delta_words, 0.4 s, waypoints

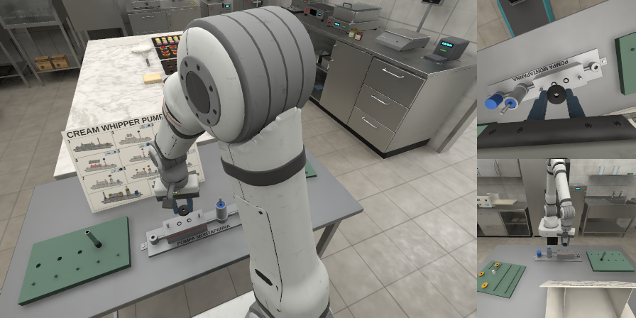R -164 575 399, -1 100 0, -99 -1 -14, 32. Base. Camera 715, 0 68 73, 100 0 0

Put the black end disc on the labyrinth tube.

R right 105 up 17 away 47 ccw 14 close 7
